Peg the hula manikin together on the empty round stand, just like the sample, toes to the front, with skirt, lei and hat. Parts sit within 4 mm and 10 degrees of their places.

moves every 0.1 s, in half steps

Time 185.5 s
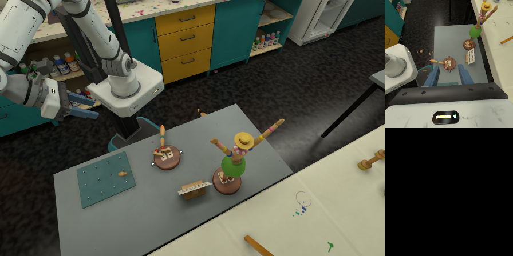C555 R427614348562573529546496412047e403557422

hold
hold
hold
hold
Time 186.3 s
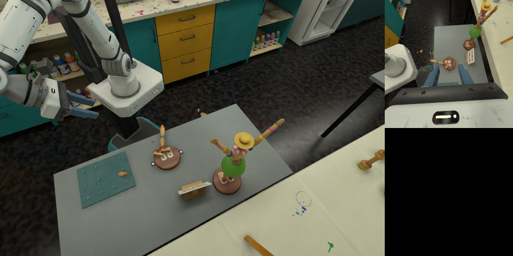C555 R427614348562573529546496412047e403557422

hold
hold
hold
hold
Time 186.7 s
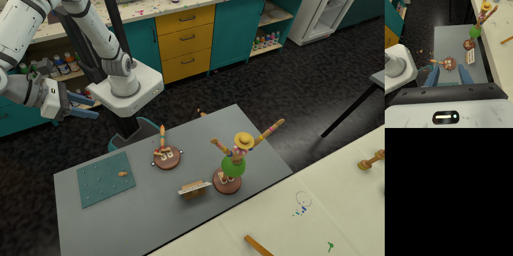C555 R427614348562573529546496412047e403557422

hold
hold
hold
hold
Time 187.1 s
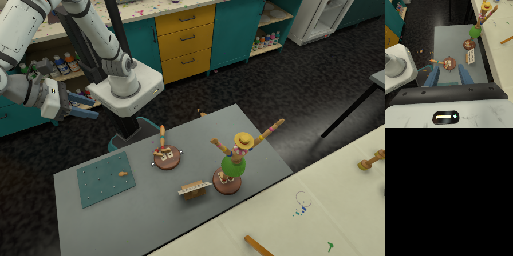C555 R427614348562573529546496412047e403557422

hold
hold
hold
hold
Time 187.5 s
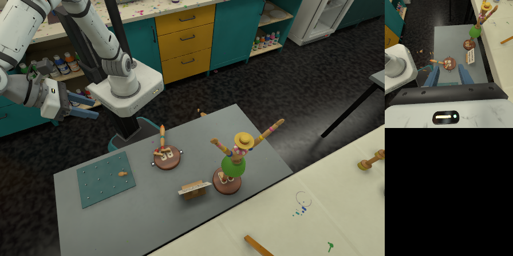C555 R427614348562573529546496412047e403557422

hold
hold
hold
hold
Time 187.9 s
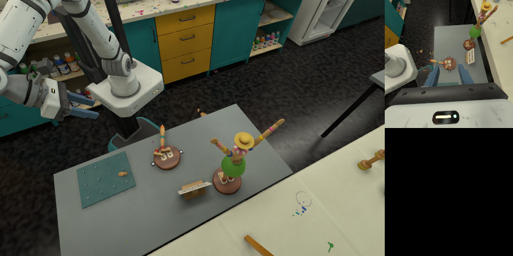C555 R427614348562573529546496412047e403557422

hold
hold
hold
hold
